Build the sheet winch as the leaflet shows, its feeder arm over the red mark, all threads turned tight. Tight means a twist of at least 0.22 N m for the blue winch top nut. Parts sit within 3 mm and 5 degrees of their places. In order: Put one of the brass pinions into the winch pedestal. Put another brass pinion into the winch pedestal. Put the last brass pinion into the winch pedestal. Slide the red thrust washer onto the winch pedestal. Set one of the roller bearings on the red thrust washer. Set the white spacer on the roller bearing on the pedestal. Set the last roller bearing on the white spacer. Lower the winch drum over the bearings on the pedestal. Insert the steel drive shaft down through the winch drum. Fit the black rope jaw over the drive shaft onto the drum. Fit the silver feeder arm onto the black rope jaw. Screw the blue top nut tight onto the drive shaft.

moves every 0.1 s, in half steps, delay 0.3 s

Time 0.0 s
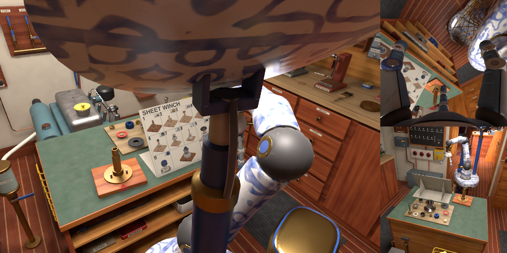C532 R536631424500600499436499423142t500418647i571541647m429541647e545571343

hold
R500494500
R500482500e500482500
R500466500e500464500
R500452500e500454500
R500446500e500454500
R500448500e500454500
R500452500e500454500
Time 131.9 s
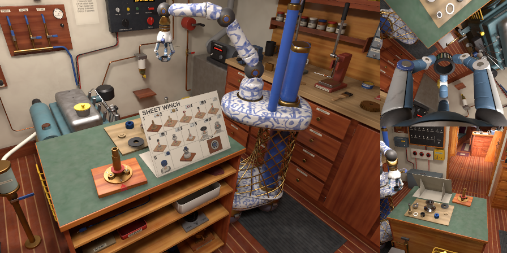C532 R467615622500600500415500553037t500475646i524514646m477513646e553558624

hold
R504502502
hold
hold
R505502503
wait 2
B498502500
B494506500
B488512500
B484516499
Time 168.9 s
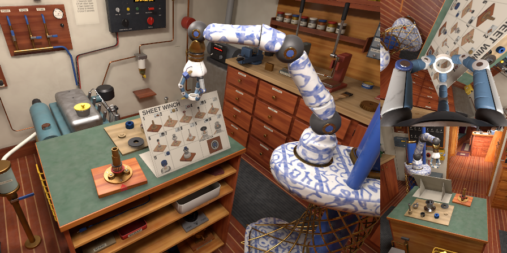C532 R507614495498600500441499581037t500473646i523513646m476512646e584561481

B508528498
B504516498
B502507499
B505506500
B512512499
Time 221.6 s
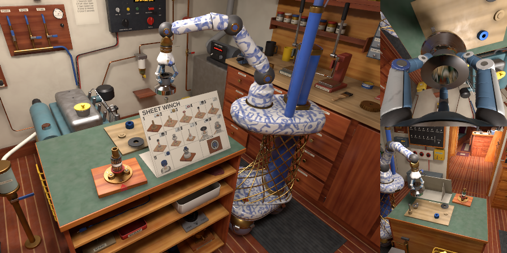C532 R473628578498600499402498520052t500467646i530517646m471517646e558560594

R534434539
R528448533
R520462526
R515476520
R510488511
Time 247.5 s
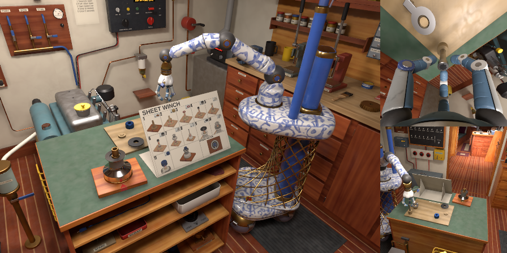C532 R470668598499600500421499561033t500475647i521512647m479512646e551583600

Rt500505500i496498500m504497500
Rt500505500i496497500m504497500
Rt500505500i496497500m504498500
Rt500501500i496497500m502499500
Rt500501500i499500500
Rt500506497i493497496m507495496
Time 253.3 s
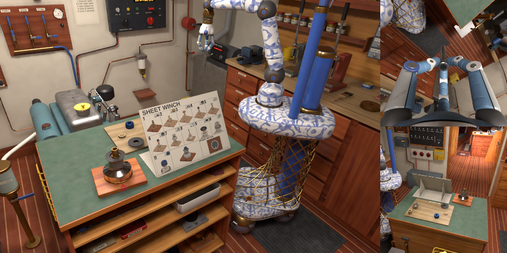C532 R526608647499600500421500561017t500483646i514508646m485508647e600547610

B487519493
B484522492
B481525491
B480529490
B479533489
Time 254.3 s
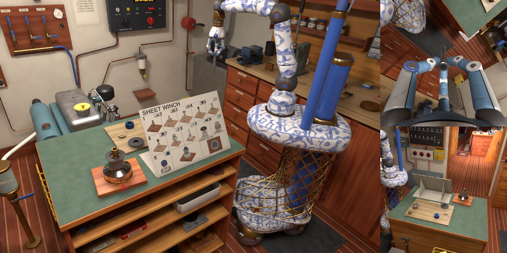C532 R541608627499600500424500565017t500483646i514508646m485508646e613547588

B472540486
B473539486
B473539487
B473538487
B473537487
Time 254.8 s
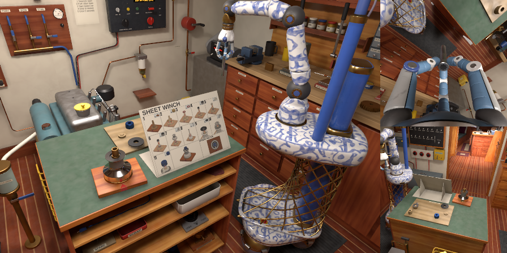C532 R552608609499600500428500569017t500483646i514508646m485508646e622547566

B475536487
B477533488
B479530489
B480528491
B482525492
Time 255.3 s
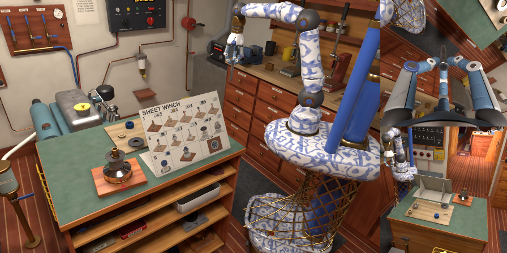C532 R561608592499600500431500572017t500483646i514508646m485508646e629547545

Rt499513494i487491493 B484522492
B487518493
B490514495
B493510497
B496506498
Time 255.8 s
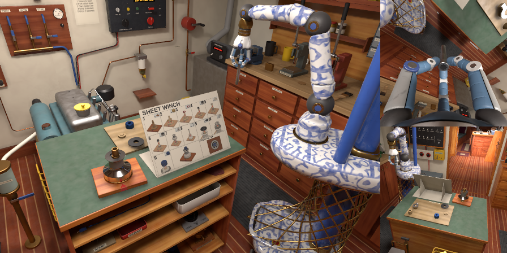C532 R567608579499600500433500575017t500483646i514508646m485508646e634547530

B498503499
B499504497
B500509493
B500515487
B501521483
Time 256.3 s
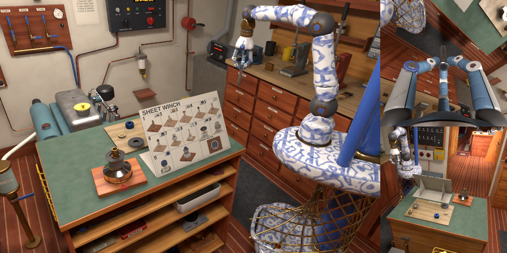C532 R569608575499600500434500575018t500483646i514507646m485508646e636547524

B501526478
B501532474
B502536470
B503540468
B503544463
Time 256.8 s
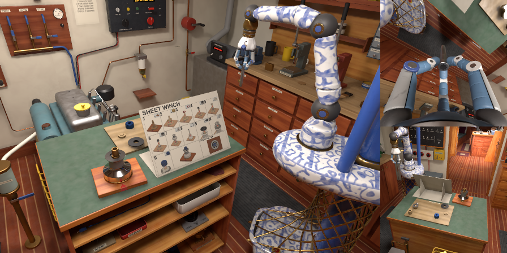C532 R572607570499600500439499579018t500483646i514507646m485508646e632547519

B502549459
Rt499514494 B501551457
B501553456
B502554456
B502556454
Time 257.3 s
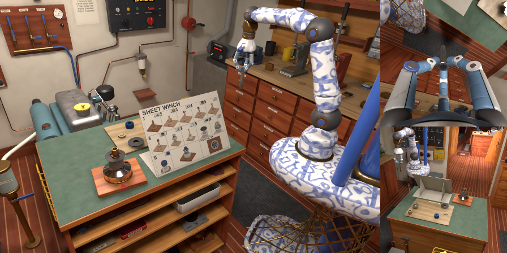C532 R570608563499600500450499586018t500483646i514507646m485508646e620549508

B502555455
B502553456
B503551457
B503549458
B501548462
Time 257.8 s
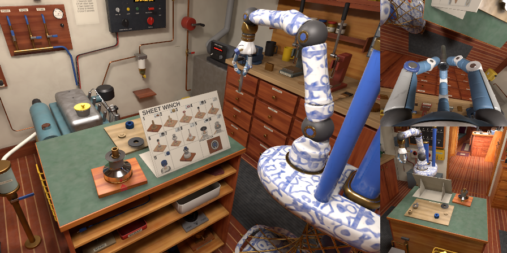C532 R567609555499600500463500593018t500483647i514507646m485508646e608549490

B501544464
B502539467
B502535471
B501531475
B500525479
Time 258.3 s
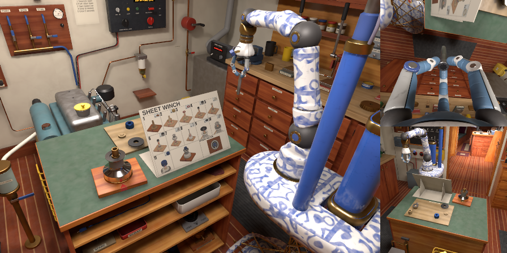C532 R563608547499600500478500598017t500483647i514507646m485508646e597547472

B500519484
B500513489
B500508494
B500504498
Rt499514493i488492493 B500505499
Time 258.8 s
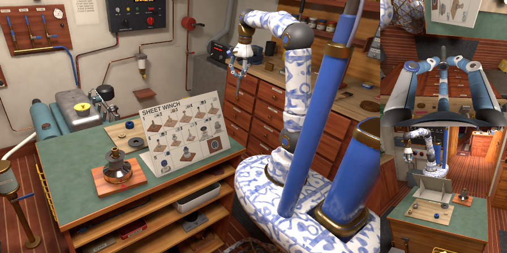C532 R561608542499600500486500599017t500483647i514507646m485508646e588547465

B499510498
B498517495
B498523494
B498528492
B497533491
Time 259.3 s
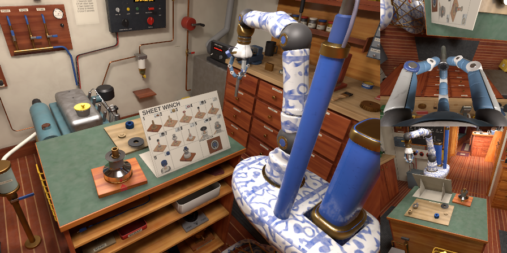C532 R560608541499600500487500599018t500483647i514507646m485508646e585547463

R498498498 B496537490
B496541489
B496545488
B496548487
B496551486
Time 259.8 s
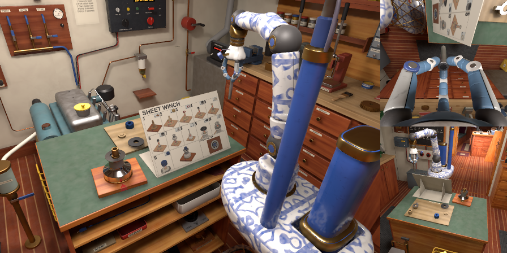C532 R550608531499600500490500599018t500483647i514507646m485508646e574547454

B496552485
B495553485
B495553485
B495554486
B496553486
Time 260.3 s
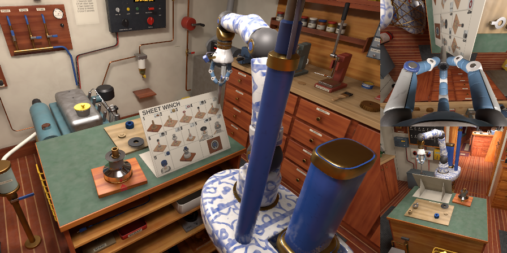C532 R534608518499600500495500600018t500483647i514507646m485508646e555547440

B496551486
B496549486
B495546487
B496543489
B496539490
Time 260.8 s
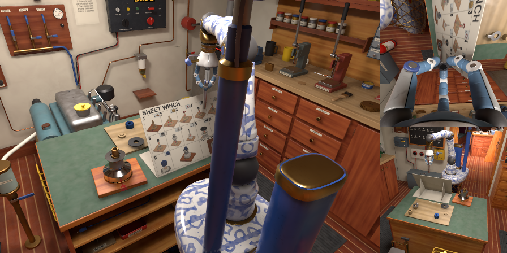C532 R518608505499600500500500600018t500483647i514507646m485508646e534547426

B497535490
B497529491
B498524493
B498518496
B499513497
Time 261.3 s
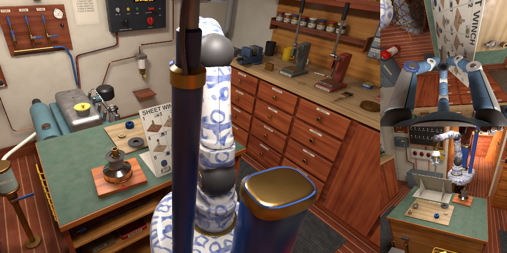C532 R504608496499600500504500600018t500483647i514507646m485508646e517547415

Rt499514493i488493494m516488490 B500507498
B500504499
B498504499
B496508497
Rt499514493 B495514495
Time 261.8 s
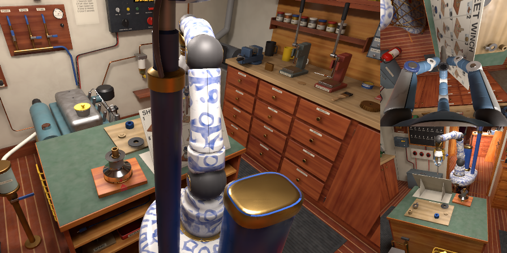C532 R499608493499600500505500600018t500483647i514508646m485508646e510547412

B493519494
B492523492
B490527491
B489531490
B487535489
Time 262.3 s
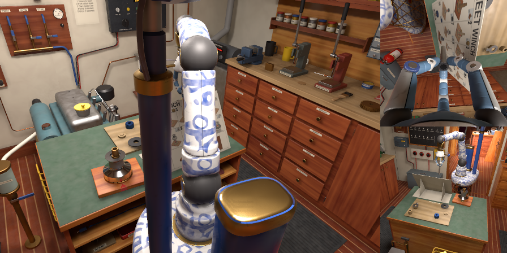C532 R496608488499600500507500600018t500483647i514508646m485508646e506547408

B486538487
B486541486
B485543486
B484545485
B483546485
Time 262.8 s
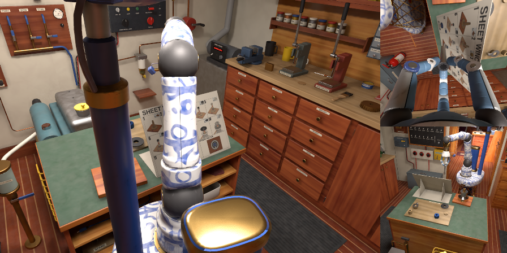C532 R487608477499600500511500599018t500483647i514508646m485508646e495547397

Rt499514493 B483547484
Rt499514492 B483548484
Rt499514492 B484548484
Rt499514493m515488490 B484547485
B484545485
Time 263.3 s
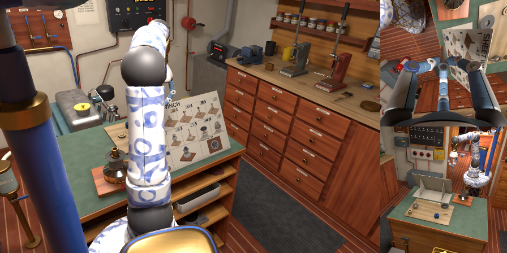C532 R474608462499600500516500599018t500483647i514508646m485508646e477547382

B484543486
B485541486
B486538487
B488535488
B489531490
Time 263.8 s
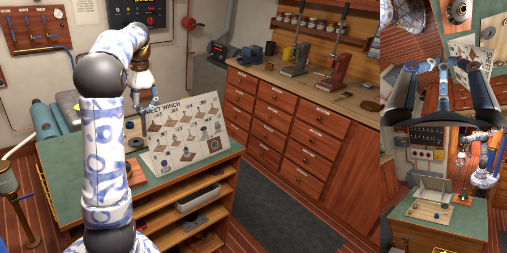C532 R460608448499600500522500598018t500483646i514508646m485508646e459547367

B490528491
B491524492
B493519494
B495514495
B497510497
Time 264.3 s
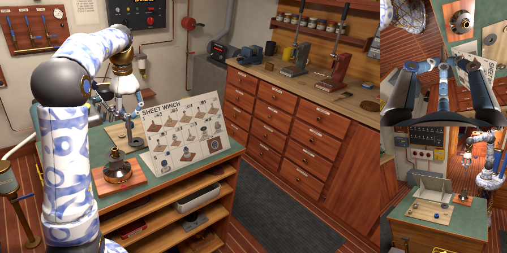C532 R450608438499600501525500597018t500483646i514508646m485508646e445547357

hold
Rt499514493i489492493 B499503498
B499505494
B498511488
B497516483
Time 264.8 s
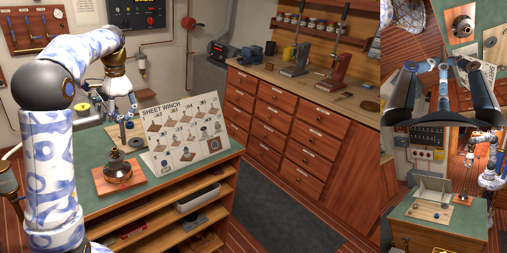C532 R446608435499600501527500596018t500483646i514508646m485508646e439547354

B496521477
B495526472
B495531466
B495535462
B494539458
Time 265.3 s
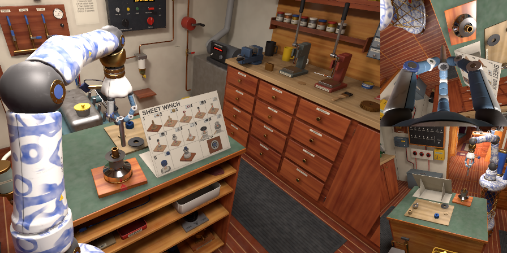C532 R446608433499600501531500595017t500483646i514507646m485508646e435547352

B493542454
B493545451
B493547449
Rt499514493 B493550447
Rt499514493 B493551445
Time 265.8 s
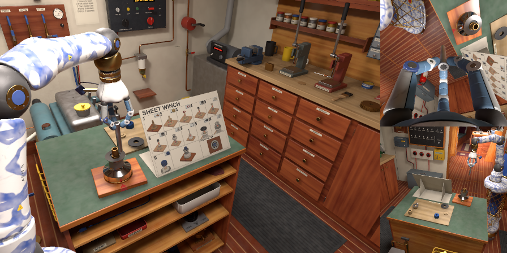C532 R445608424499600501546500589017t500483646i514507646m485508646e423547347

Rt499514493 B493552444
Rt499514493 B493551444
Rt499514493 B493552444
Rt499514493 B493553442
Rt499514494 B492551445
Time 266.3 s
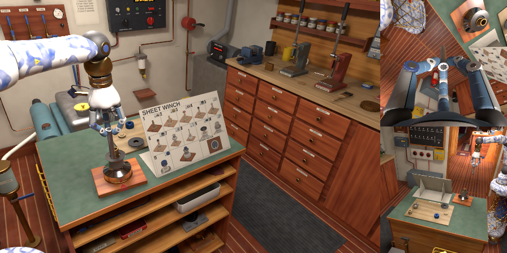C532 R441608415500600501562500578017t500483646i514507646m485508646e404547343

Rt499514493 B491547450
Rt499514493 B493543453
Rt499514493 B495540456
Rt499514493 B495538459
Rt499514493 B495534464
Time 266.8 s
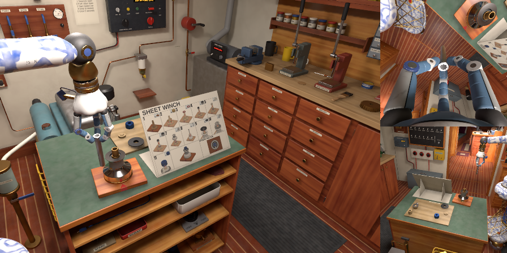C532 R436608406500600501576499565018t500483646i514507646m485508646e382545336

Rt499514493 B496530468
Rt499514493i489493494 B496525473
Rt499514493 B496520478
Rt499514493 B497515483
Rt499514493 B498510489
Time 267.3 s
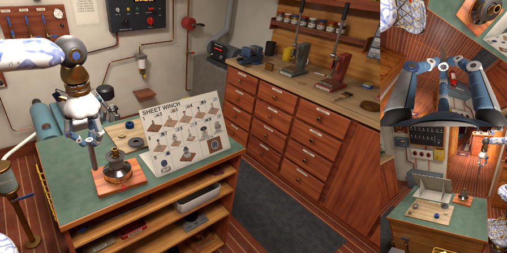C532 R431608401500600501584500555018t500483646i514507646m485508646e368545339

Rt499514493 B499505495
Rt499514493 B501504497
Rt499514493 B502509495
Rt499514493 B503517491
Rt499514493 B504525487
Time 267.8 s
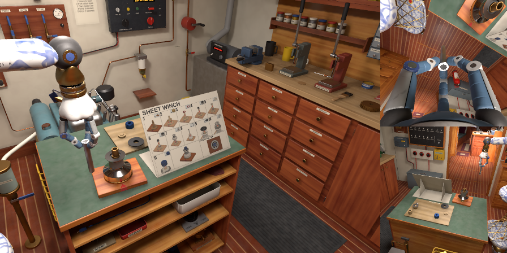C532 R429608399500600501587500550018t500483646i514507646m485508646e362545341

Rt499514493 B506532483
Rt499514493 B508540479
Rt499514493 B509545475
Rt499514493 B510550472
Rt499515493 B511555470
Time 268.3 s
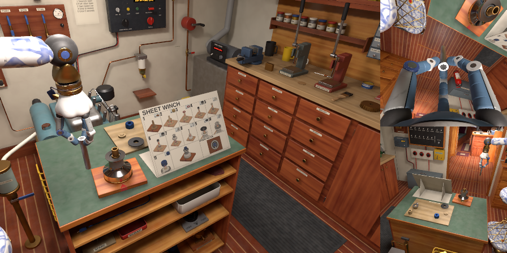C532 R425608404500600501589500546018t500483646i514507646m485508646e356545347

Rt499515493 B512559469
Rt499514493 B512561467
Rt499514493 B512563466
Rt499514493 B513563466
Rt499514493 B513563466
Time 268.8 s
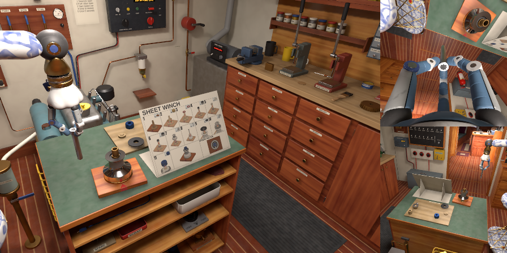C532 R414608415500600501593500537017t500483646i514507646m485508646e341545365

Rt499515493 B513561466
Rt499515493 B511558468
Rt499514493 B511554470
Rt499514493 B510551472
Rt499514493 B509545476
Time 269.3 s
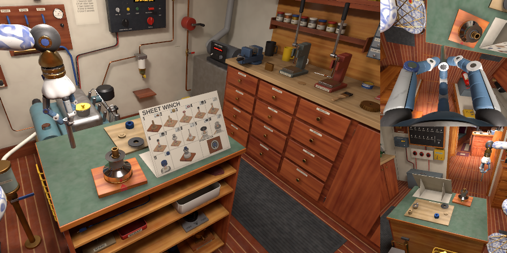C532 R404608430500600501597500525017t500483646i514507646m485508646e325545389

Rt499515493 B507540479
Rt499515493 B506532483
Rt499515493 B505525486
Rt499514493 B503517490
Rt499514493 B502510494
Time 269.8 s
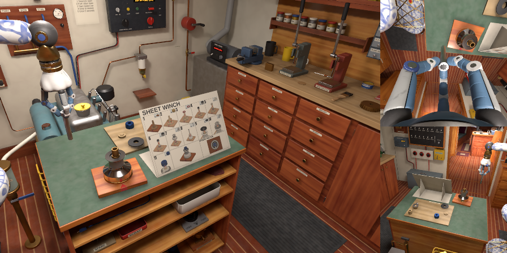C532 R397608441500600501599500516017t500483646i514507646m485508646e314545409

Rt499515493
Rt499515493
Rt499515493
Rt499515493
Rt499515493m514488491
